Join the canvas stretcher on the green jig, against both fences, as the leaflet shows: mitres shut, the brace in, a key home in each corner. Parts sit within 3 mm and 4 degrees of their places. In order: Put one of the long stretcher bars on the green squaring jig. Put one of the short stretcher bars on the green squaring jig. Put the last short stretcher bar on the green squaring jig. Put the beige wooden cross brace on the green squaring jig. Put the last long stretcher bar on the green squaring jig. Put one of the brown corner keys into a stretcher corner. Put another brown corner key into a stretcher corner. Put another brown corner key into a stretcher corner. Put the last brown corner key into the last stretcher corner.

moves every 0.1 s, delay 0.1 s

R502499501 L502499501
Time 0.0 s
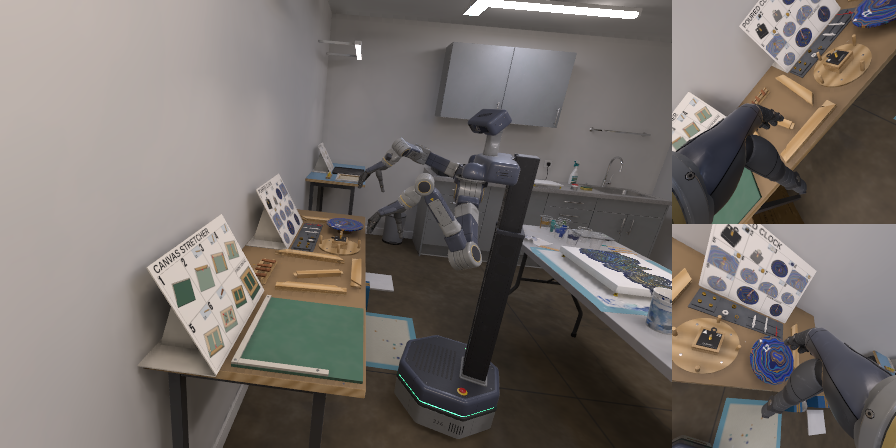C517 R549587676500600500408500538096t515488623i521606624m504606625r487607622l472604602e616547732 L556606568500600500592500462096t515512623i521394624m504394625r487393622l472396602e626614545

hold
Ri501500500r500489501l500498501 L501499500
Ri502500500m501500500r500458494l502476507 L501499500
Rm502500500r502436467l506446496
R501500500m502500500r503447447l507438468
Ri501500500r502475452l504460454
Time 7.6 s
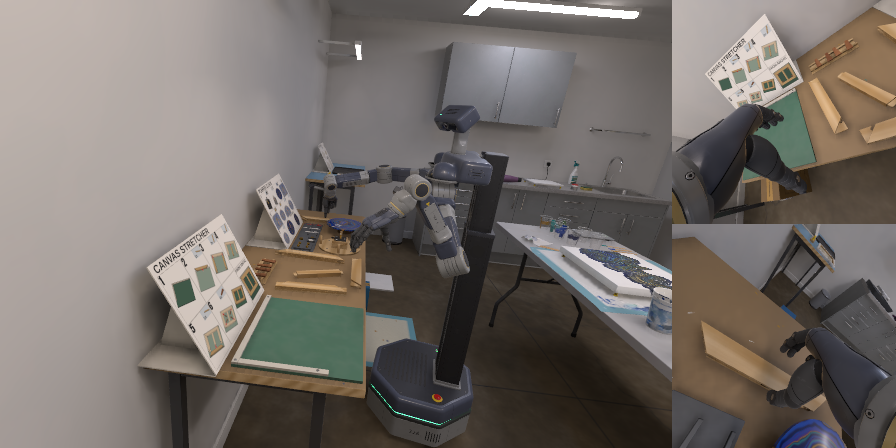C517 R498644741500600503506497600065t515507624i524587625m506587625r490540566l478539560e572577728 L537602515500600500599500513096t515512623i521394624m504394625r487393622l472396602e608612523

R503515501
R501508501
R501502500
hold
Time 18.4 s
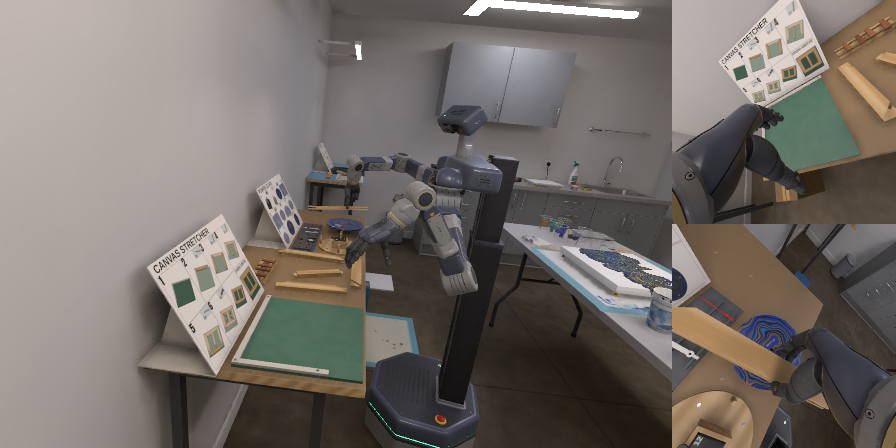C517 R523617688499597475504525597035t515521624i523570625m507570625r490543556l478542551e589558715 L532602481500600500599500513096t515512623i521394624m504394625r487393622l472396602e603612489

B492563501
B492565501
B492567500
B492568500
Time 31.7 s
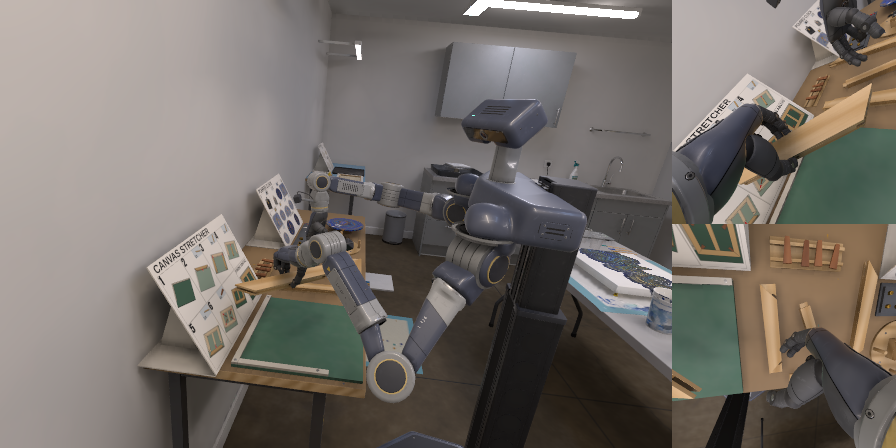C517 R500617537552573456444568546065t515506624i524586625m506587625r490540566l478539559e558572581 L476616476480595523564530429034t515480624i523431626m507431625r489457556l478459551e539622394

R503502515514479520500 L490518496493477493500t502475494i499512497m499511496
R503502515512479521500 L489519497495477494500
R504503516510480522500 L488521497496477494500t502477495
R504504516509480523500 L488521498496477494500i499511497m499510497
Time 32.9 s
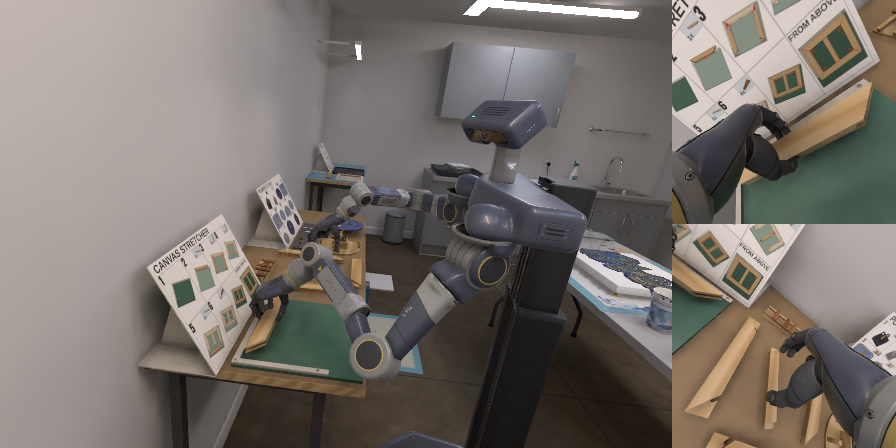C517 R500621554501600500400501506065t515506624i524586625m506587625r490540566l478539559e590579598 L465644472496600500600504494034t515480624i524431625m507430625r489457556l478459551e533623408

hold
hold
hold
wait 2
R500499498
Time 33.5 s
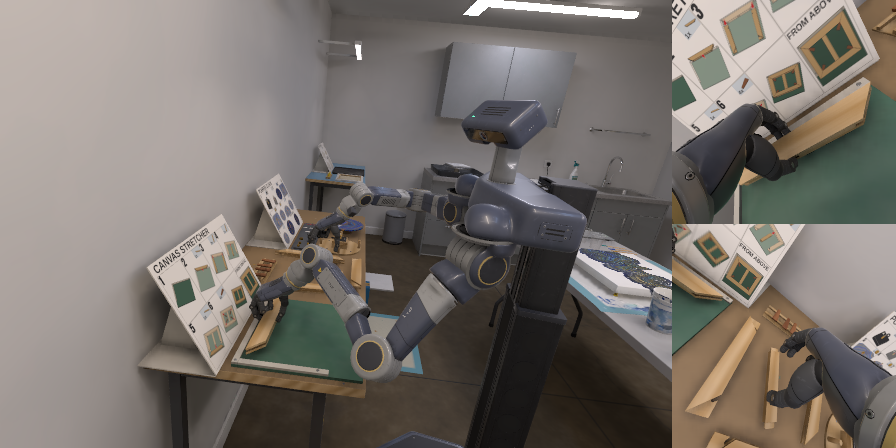C517 R500621554501600500400501507065t515506624i524586625m506587625r490540566l478539559e590579598 L465645472495600500600505494034t515480624i523431625m506430625r489457556l478459551e534624408

hold
hold
hold
L500506501501500502500
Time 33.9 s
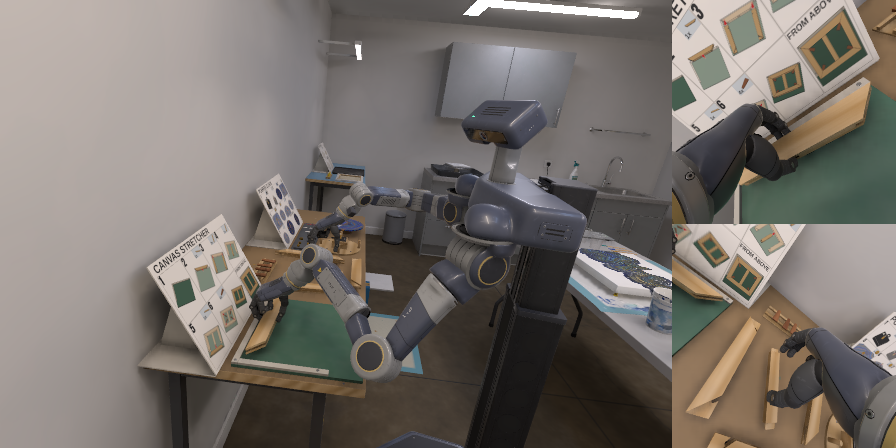C517 R499621553501600500400501507065t515506624i524586625m506587625r490540566l478539559e589579598 L465645472495600500600505494034t515480624i523431625m506430625r489457556l478459551e534624408

L499511502501499504500
L498510500
L496505499
L495501498500500501500
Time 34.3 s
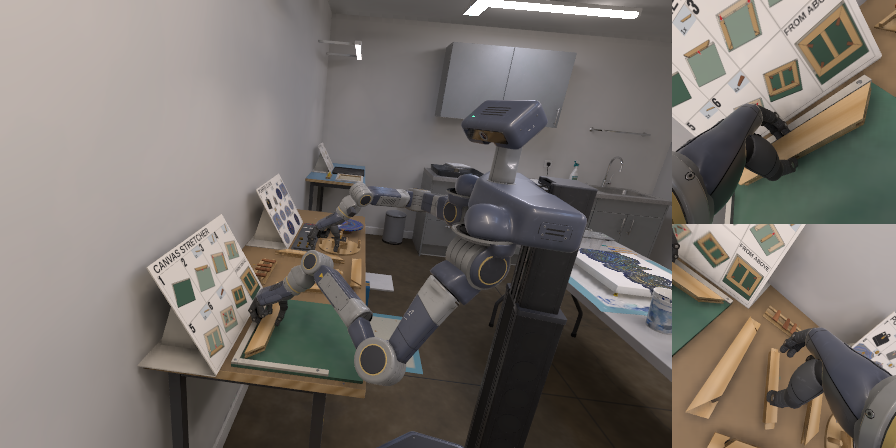C517 R499621553501600500400501507065t515506624i524586625m506587625r490540566l478539559e589579598 L464649472492600501600508495034t515480624i523431625m506430625r489457556l478459551e536626408

L495499498
L495499497
L496499497
L498499498
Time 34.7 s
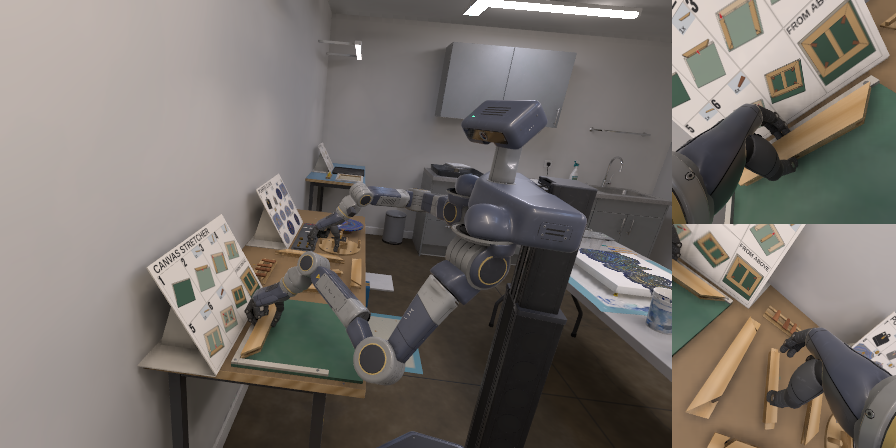C517 R499621553501600500400501507065t515506624i524586625m506587625r490540566l478539559e589579598 L461649472491600501599509494034t515480624i523431625m506431625r489457556l478459551e535625408

L499499498
hold
hold
L500499497
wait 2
L500500498
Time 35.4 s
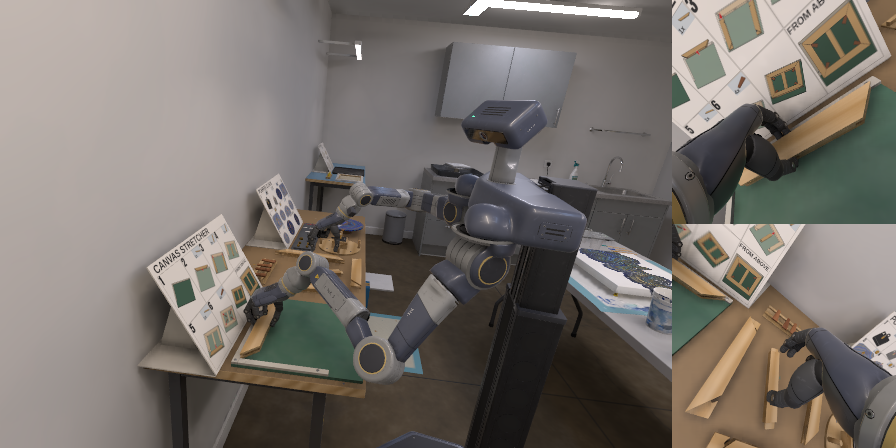C517 R500621553501600500400501507065t515506624i524586625m506587625r490540566l478539559e589579598 L461649472491600501599509494034t516480624i523431625m506431625r489457556l478459551e535625408

L500501498
Lt500475494m500511496
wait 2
R499501497500494501500 Lt500487498i500506499m500506499
R498503494500487501500 L500499497t501500500i500499500m499500500
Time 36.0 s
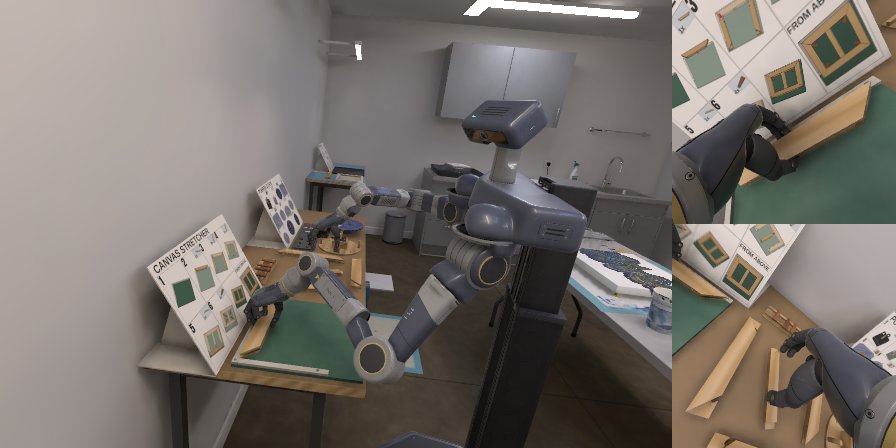C517 R500621553501600500400501507065t515506624i524586625m506587625r490540566l478539559e589579598 L461649472491600501599509494034t515480624i523431625m507431625r489457556l478459551e535625408

R497506491500480500500 L500498497t500501500i500498500m500498500
R496508488500474501500 L500497498t500502500i499497500m500497500e497496498
R496508487500470501500 L500495499t499503500i500496500m500496500
R496508487500470501500 L501491499t499506500i500491500m500491500r500501502l500501501
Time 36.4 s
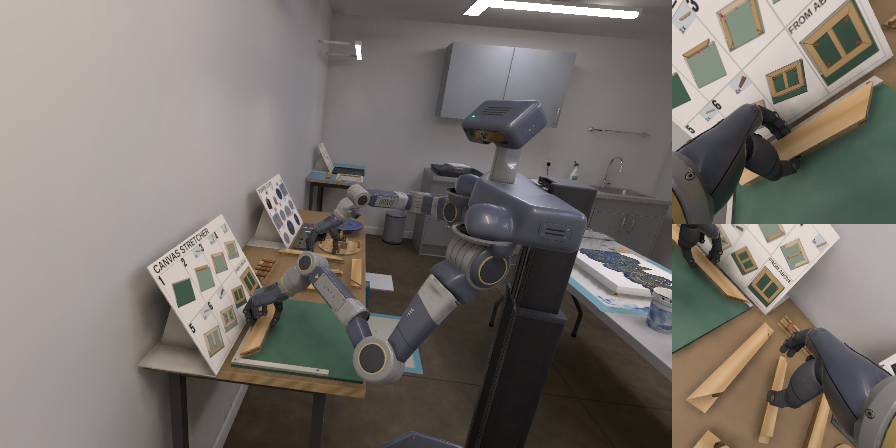C517 R498624550500600500402500478065t515506624i524586625m506587625r490540566l478539559e590582597 L460649471491600501599509495039t516483625i523429625m506429625r489457556l478459551e535625408

R495508488500470501500e488510495 L504481499t499510499i500489500m500489500r501504504l501502505
R495509488500470501500e484510493 L507471497t499506500r500501505l500501504
R496509488499469501500e481511491 L511463489500499499500t500502500r500503505l501502504
R496509487499469501500e477510489 L513459479r500500506l501501504
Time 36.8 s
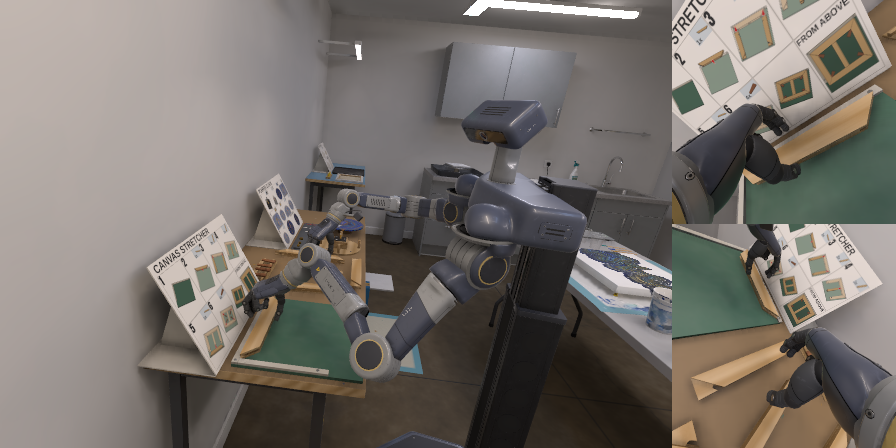C517 R496628545499600499422499437065t515506624i524586625m506587625r490540566l478539559e585586595 L462641471491600501599509494058t515491624i523418626m507418625r490459559l478460554e533622407

R495508487500470501500e473508487 L515462466500498499500l501501504
R495509487500470501500e473506486 L515468453500497498500t500499500l500499503
R495511488499471501500e471504484 L515474444500496498500r500500502l500500501
R496513489499472501500e470501483 L516478440500495498500l500500501
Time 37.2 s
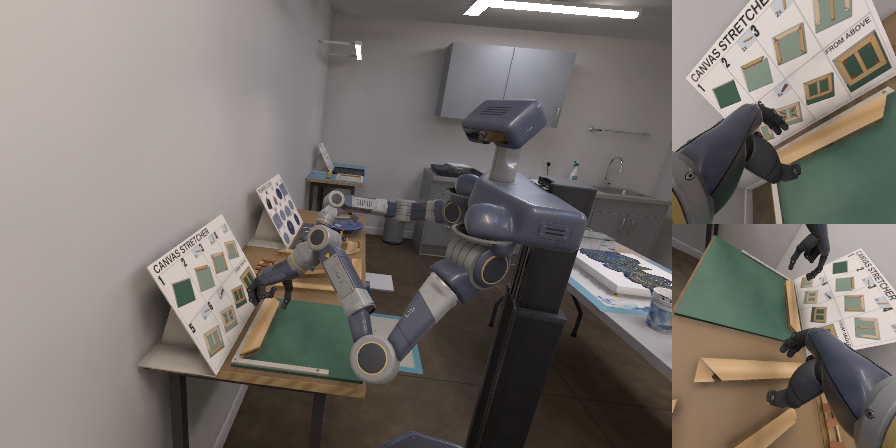C517 R494632539499600498458497409065t515506624i524586625m506587625r490540566l478539559e575590589 L468625458492600501600508498058t515490625i523417625m507417625r490460565l479461559e533620401

R497519490500475501500 L516480439500495497500
R497523492500479500500 L516480439500496497500
R498521495500486500500 L516480439500496497500e516496473
R500516498 L517481439499496498500e517494473
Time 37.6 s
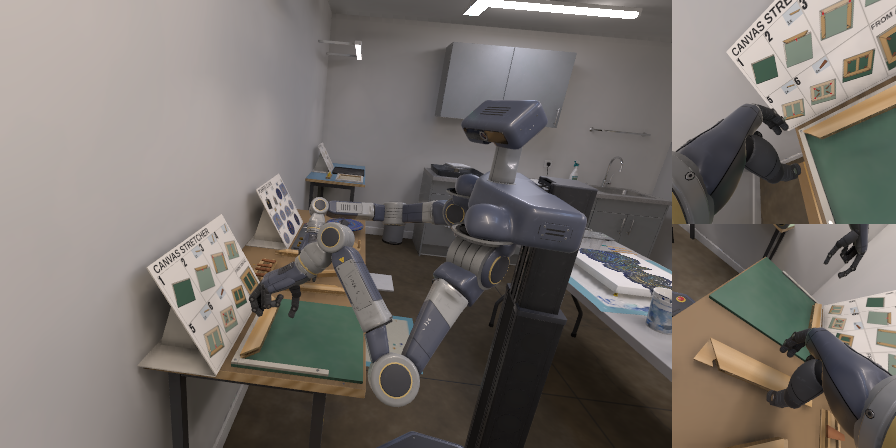C517 R492640535500600496494496400065t515506624i524586625m506587625r490540566l478539559e564591581 L476616432495600501600505504058t515490625i523417625m507417625r490460566l478461559e540621390

R501509499 L519482440499496498500
R501503500500499500500 L521484441500497498500e523493472
L523486441500497498500e532486461
L525488440500497499500e539483460
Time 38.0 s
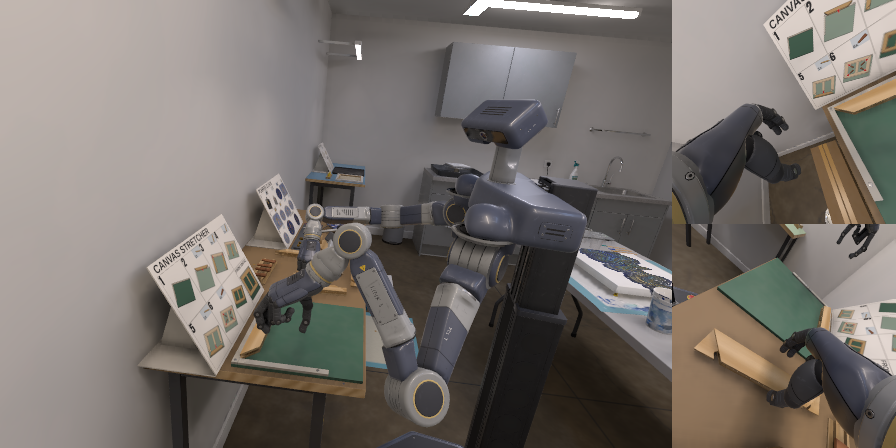C517 R491645534500600496500496400065t515506624i524586625m506587625r490540566l478539559e562593579 L484608406498600500599502510058t515490625i523417625m507417625r490460566l478461559e550618378

L527490441500498499500e539490473
L529492442500498499500e535498485
L531494444e532501491
L532496445e531502494
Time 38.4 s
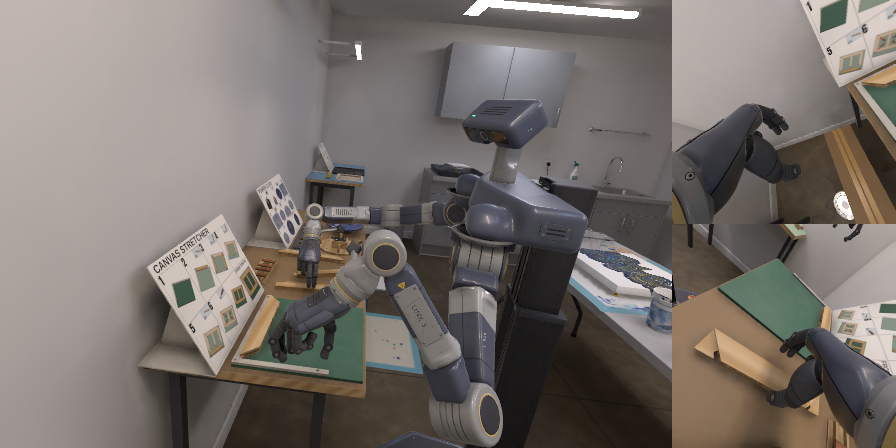C517 R491645534500600496500496400065t515506624i524586625m506587625r490540566l478539559e562593579 L497604381499600501599501513058t515490625i523417625m507417625r490460566l478461559e567614367

L531498449e528501497
L528499456e523500498
L521499468
L514499480
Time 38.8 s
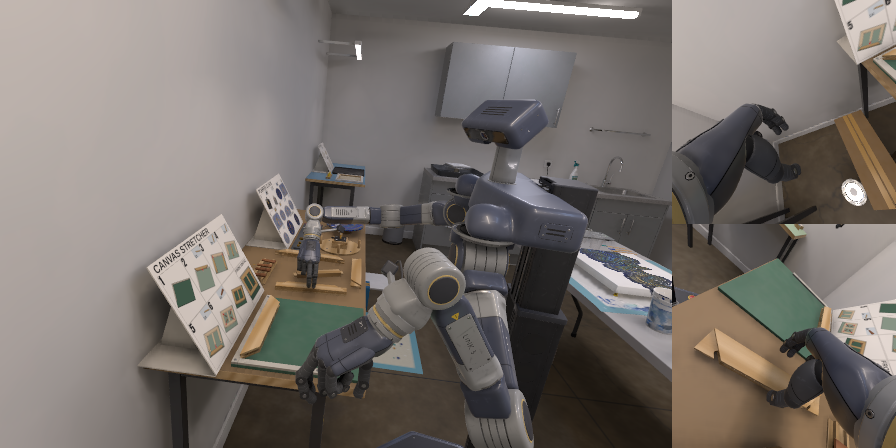C517 R491645534500600496500496400065t515506624i524586625m506587625r490540566l478539559e562593579 L511603359499600501599501514058t515490625i523417625m507417625r490460566l478461559e580615366

L507499491
hold
hold
hold
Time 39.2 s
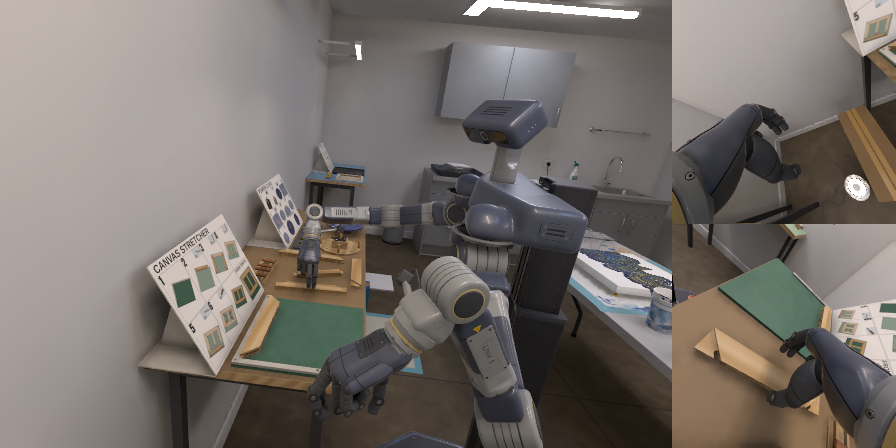C517 R491645534500600496500496400065t515506624i524586625m506587625r490540566l478539559e562593579 L514603354499600501599501514058t515490625i523417625m507417625r490460566l478461559e582615365

hold
R502499501
hold
R502500501
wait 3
R501507501t500508500i500492500m500492500
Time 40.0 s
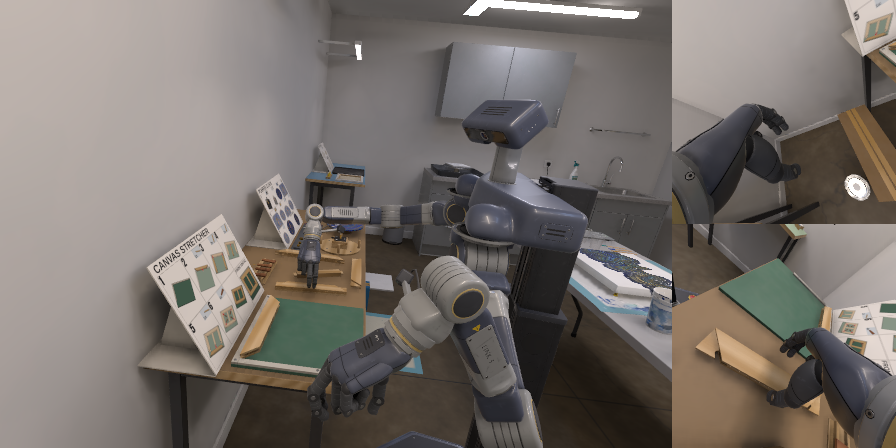C517 R492645534500600496500496400065t515506624i524586625m506587625r490540566l478539559e562593579 L514603354499600500599501514058t515490625i523417625m507417625r490460566l478461559e582615365

R500514502501501501500t500512500i500488500m500488500
R500513502i500488500m500488500
R501508501t500510500i500488500m500488500
R501505500t500509500i500495500m500495500
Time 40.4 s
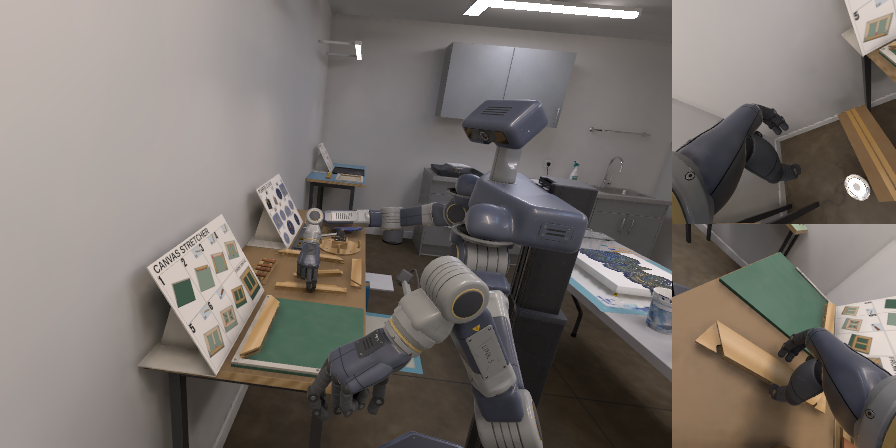C517 R491649535499600497499497400043t515517625i524575625m506575625r490540566l478539559e562595578 L514603354499600500599501514058t515490625i523417625m507417625r490460566l478461559e582615365

Rt501500500i500495500m500495500
Rt501512497i499494498m500494498r500500499
Rt503528492i498486496m499487495r500500497l500500498
Rt504540485i498481494m499483492l501500497
Rt504538486m499483493r500500497
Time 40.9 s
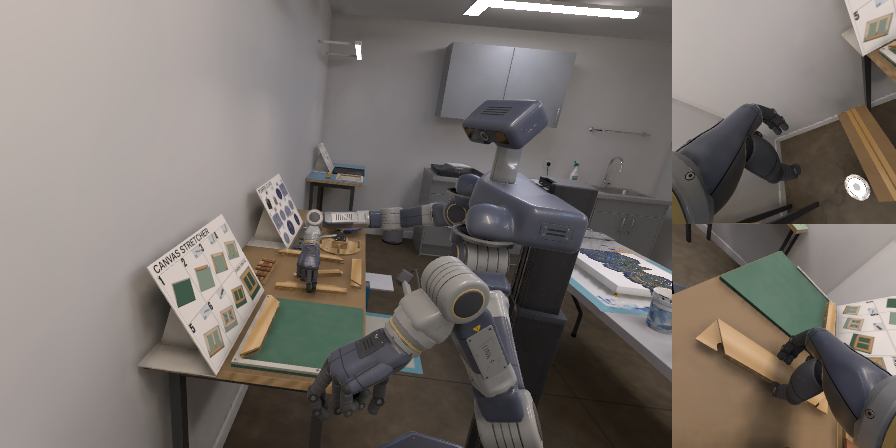C517 R491650535499600497500497400035t515520624i523570625m506570625r490540565l478539559e562596578 L514603354499600500599501514058t515490625i523417625m507417625r490460566l478461559e582615365

Rt504539486i498479494m500481493r500500497l501501498
Rt503537487i498480494r500500497l501500498
Rt503534489i498482495m500483494r500500497l500500498
Rt502529491i498485496m499486495r500500497l500500498
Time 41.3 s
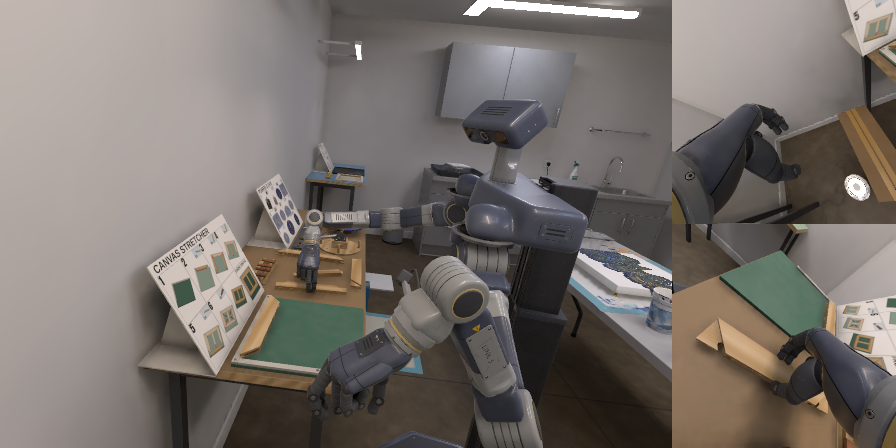C517 R491650535499600497499497400034t515521624i524570625m507570625r490540561l479540555e562596578 L514603354499600500599501514058t515490625i523417625m507417625r490460566l478461559e582615365

Rt502524493i498487497m499488496l500500498
Rt501520495i498489498m499490497r500501497l500501498
R501498500t501517496i499491498m499491497l500501498
R502488497t501517497m499492498
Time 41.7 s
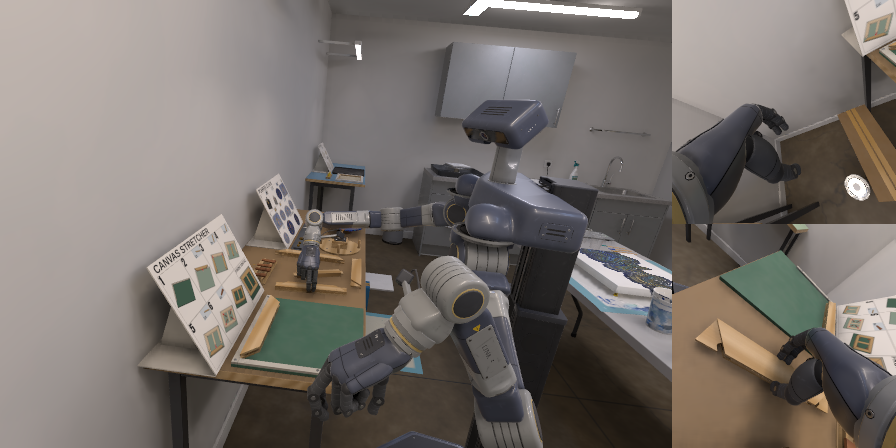C517 R491650535499600497500497400035t515520624i524570626m507570625r491541558l479540553e562596578 L514603354499600500599501514058t515490625i523417625m507417625r490460566l478461559e582615365

R502478490t501517497r499501499l500501499
R502474475t501520496i499490498m500491497e495489501 L502499501
R503476459500501500500t502523494i499489497m500490496r499501499e492489498
R504483448r500502499
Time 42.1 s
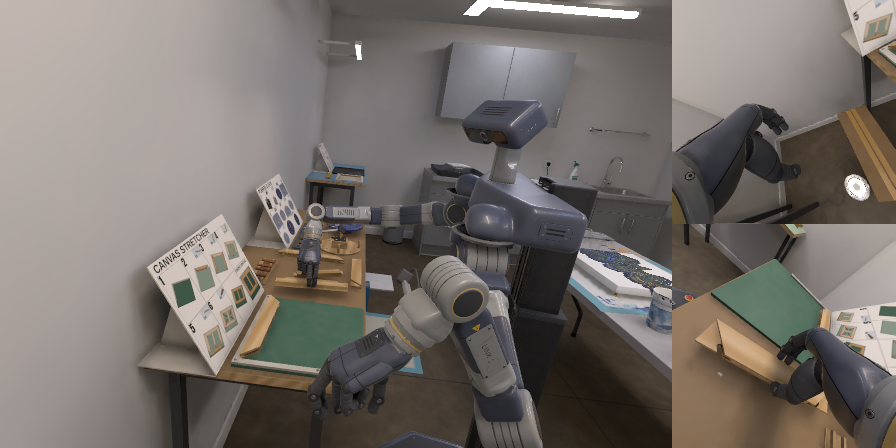C517 R492642527499600497499497400035t514520625i524569625m506570625r490542557l478542551e562593579 L514603354499600500599501514058t515490625i523417625m507417625r490460566l478461559e582615365

R504491444500501500500t502522495
R504496441499502500500t502523494e484501484
R504498440t502525493i498488497m499489496e482500481
R504499440500501500500e480500477
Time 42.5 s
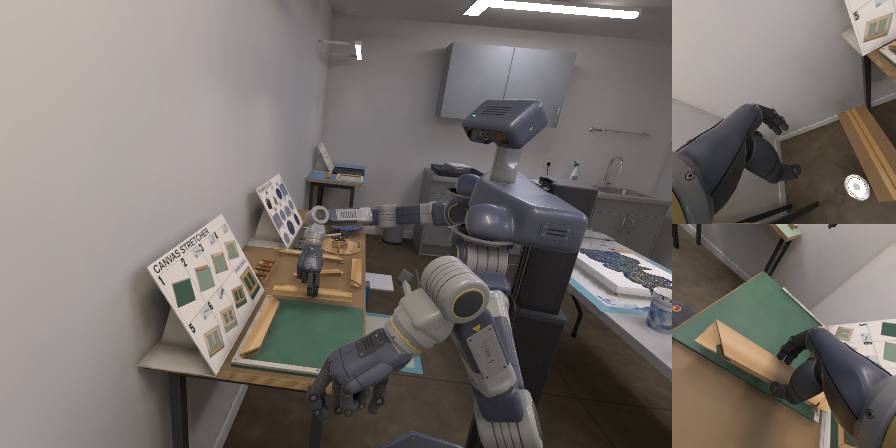C517 R494638502500600497497497400035t515520624i524569625m506570625r490543556l478542551e556592574 L514603354499600500599501514058t515490625i523417625m507417625r490460566l478461559e582615365

R504500440e479499474
R504499440499501501500e479497472
R504499441499502501500e479497469
R504499442e480496466
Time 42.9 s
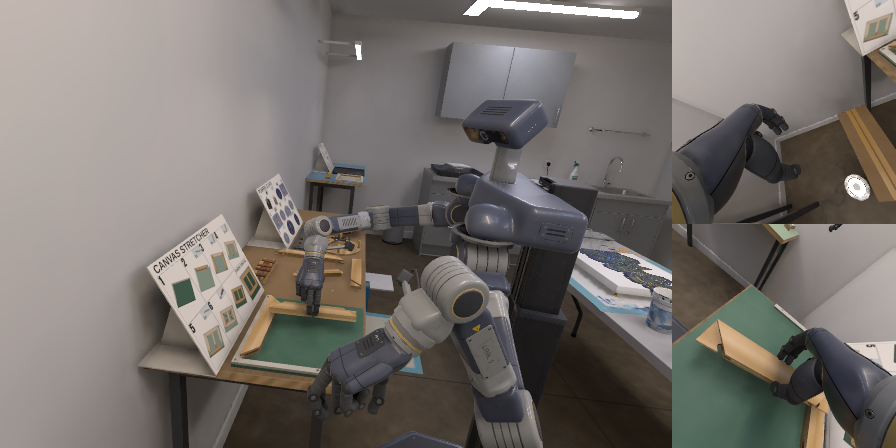C517 R496638475500600497496497400035t515520624i523569625m506570625r490543556l478542551e547591562 L514603354499600500599501514058t515490625i523417625m507417625r490460566l478461559e582615365

R504499443500501500500e481496462
R504499446e484496461
R504500450499501501500e487497463
R503503457499502501500e490497466
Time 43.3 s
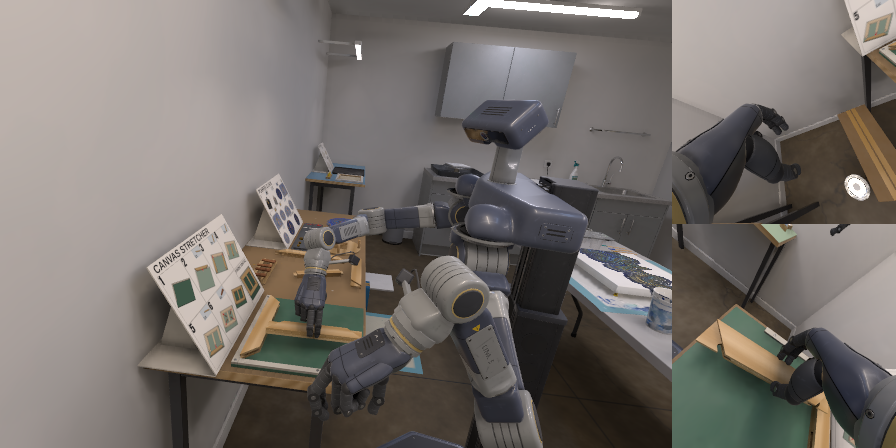C517 R498639451500600497494497400035t515520624i523569625m506570625r490543556l478542551e540589545 L514603354499600500599501514058t515490625i523417625m507417625r490460566l478461559e582615365

R503507465
R502510480
R502512494
R502509502
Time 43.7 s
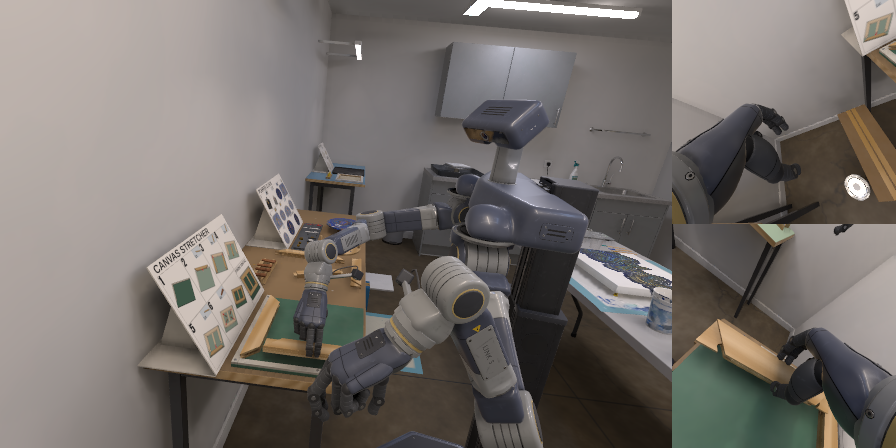C517 R499642438500600497493497400035t515520624i523569625m506570625r490543556l478542551e537589533 L514603354499600501599501514058t515490625i523417625m507417625r490460566l478461559e582615365

hold
R501500501
hold
hold
